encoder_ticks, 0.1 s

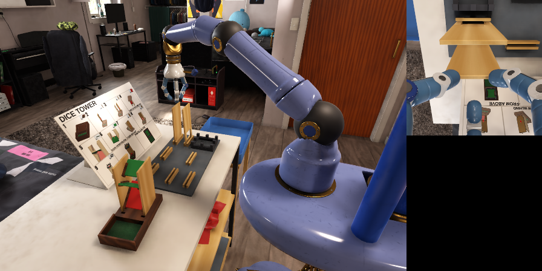R joints 23 54 -17 47 14 81 -97, 594 -301 228, -1 1 -100, 47 88 1, 37, tips 0 -26 146, 23 14 147, -23 13 147. Torso joints 589. Base. Camera 146 595 594, 30 -82 -49, -94 -34 0
2309,2663,1858,2584,2206,2970,940,37,0,-26,146,23,14,147,-23,13,147,589,0,0,2048

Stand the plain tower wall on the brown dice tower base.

2305,2661,1862,2633,2206,2916,934,36,0,-25,146,21,13,147,-21,12,147,589,0,0,2048
